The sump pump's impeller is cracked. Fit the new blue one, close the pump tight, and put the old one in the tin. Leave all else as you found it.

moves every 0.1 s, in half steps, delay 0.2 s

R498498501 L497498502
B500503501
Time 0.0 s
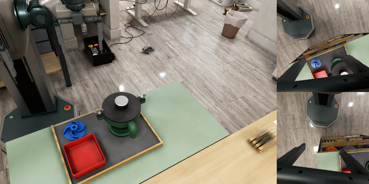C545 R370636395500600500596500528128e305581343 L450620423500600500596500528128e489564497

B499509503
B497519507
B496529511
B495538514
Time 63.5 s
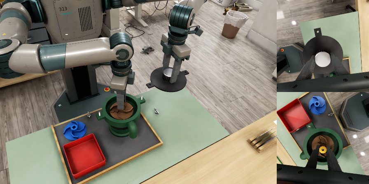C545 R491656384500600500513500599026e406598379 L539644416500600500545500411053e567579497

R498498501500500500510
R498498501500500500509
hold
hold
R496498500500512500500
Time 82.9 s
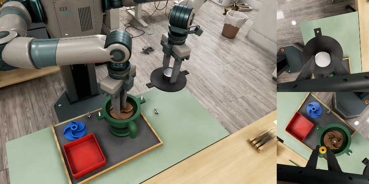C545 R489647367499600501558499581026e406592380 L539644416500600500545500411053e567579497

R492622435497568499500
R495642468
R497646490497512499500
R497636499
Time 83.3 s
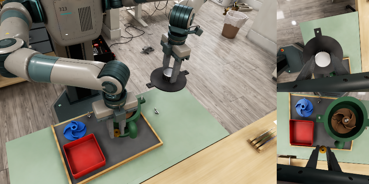C545 R488660351500600501591500541026e408598379 L539644416500600500545500411053e567579497

R498614504
R498594504
R498570504
R497550502
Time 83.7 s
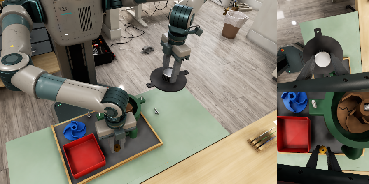C545 R488682350500600500592500539026e407611378 L539644416500600500545500411053e567579497

R498528501
hold
hold
hold
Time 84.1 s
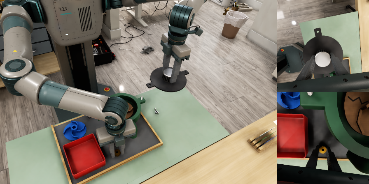C545 R488691350500600500592500539026e407616379 L539644416500600500545500411053e567579497

hold
hold
hold
R499498503
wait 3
R497498502500500500516
hold
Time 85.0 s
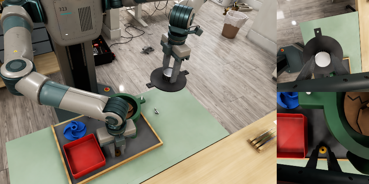C545 R488691350500600500592500539026e408617379 L539644416500600500545500411053e567579497

hold
hold
R498492501
R498472501
R498442501
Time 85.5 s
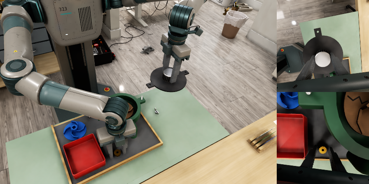C545 R488691350500600500592500539042e408617379 L539644416500600500545500411053e567579497

R498406501
R498376501
R497354502
R497346506
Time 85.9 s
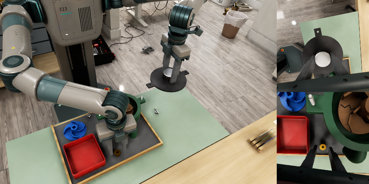C545 R488684350500600500592500539042e408613378 L539644416500600500545500411053e567579497

R499350522
R501366548500500500503
R502410587
R504454621
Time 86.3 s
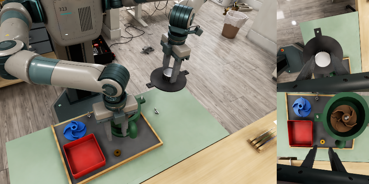C545 R488657352500600500592500539042e408599379 L539644416500600500545500411053e567579497

R504490637
R505504634
R503508612
R501508585e511502503
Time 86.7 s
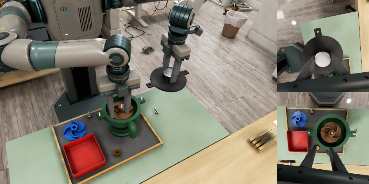C545 R490649368500600499592500539045e406593379 L539644416500600500545500411053e567579497

R500504551e506498503
R499502526
hold
hold
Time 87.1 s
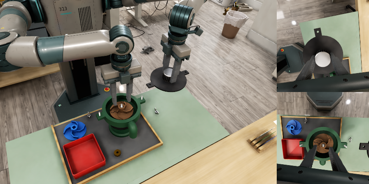C545 R491650384500600499592500539045e406593379 L539644416500600500545500411053e567579497

hold
R496512500
R495526499
R495540499
R496544498
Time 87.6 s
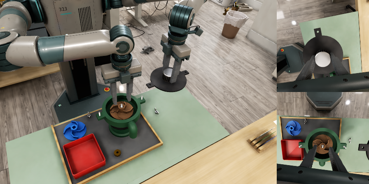C545 R491650384500600500592500539045e406593379 L539644416500600500545500411053e567579496

R497540499
R497532499
hold
R497508502500500500472
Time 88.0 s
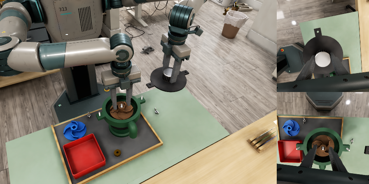C545 R490658384500600500592500539045e406597379 L539644416500600500545500411053e567579497

hold
hold
hold
hold
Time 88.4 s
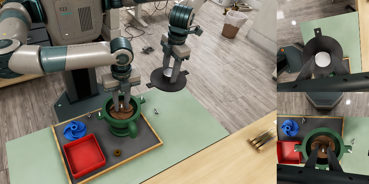C545 R490660384500600500592500539027e406598378 L539644416500600500545500411053e567579497

hold
R498492501
R498486501
R498474501
R498464501
R497456499
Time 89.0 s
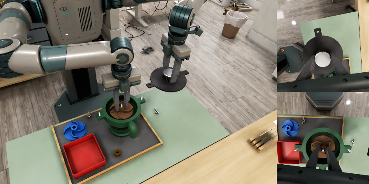C545 R490660384499600500592500539026e406598379 L539644416500600500545500411053e567579497

R496450500
R497448502
R496446500
R483446494
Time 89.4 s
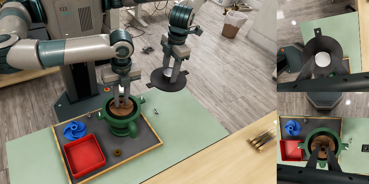C545 R490652384500600500592500539026e406594379 L539644416500600500545500411053e567579497

R464452482
R433466465
R404484447
R379498432
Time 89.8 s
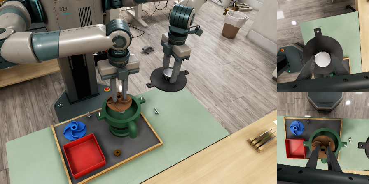C545 R489645383500600500592500539026e404590379 L539644416500600500545500411053e567579497

R362504423
R356504420
R353504420e365512484
R350504419
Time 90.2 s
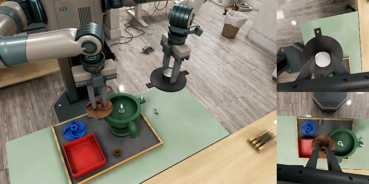C545 R468644371500600500592500539026e387591375 L538644416500600500545500411053e567579496

R350504419
R350506419
R353512420
R362536423
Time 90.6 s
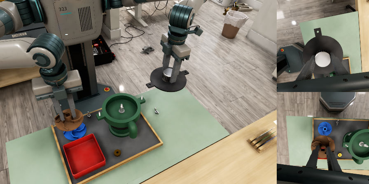C545 R447645359500600500592500539026e364593373 L538644416500600500545500411053e567579497

R376566431
R409606452e432550510
R442634469
R473646486
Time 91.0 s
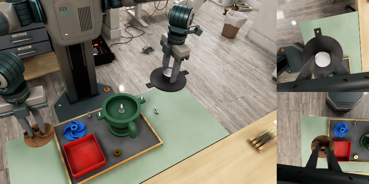C545 R421652345500600501592500539026e344598375 L538644416500600500545500411053e567579497

R488642495
R497624502
R499604503
R500578504
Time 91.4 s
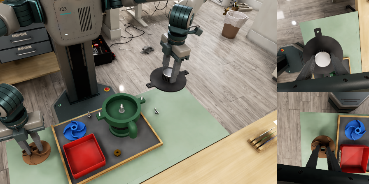C545 R416676342499600500592500539026e338608376 L538644416500600500545500411053e567579496

R499554503
R499530503
hold
R501502502
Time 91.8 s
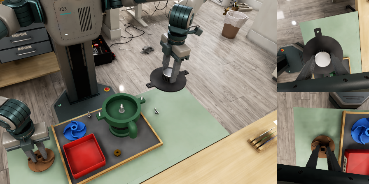C545 R416689342499600500592500539026e338615376 L538644416500600500545500411053e567579496

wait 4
R502498503
hold
hold
hold
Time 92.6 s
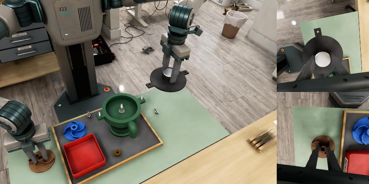C545 R416690342500600500592500539026e338616376 L538644416500600500545500411053e567579496

hold
R499498503500500500518
hold
hold
hold
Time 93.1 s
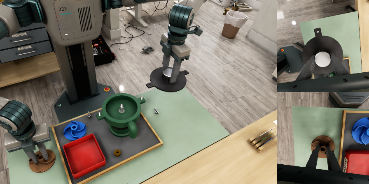C545 R416690342500600500592500539026e338616376 L538644416500600500545500411053e567579496

R500484500
R500456500
R512432516
R532418546
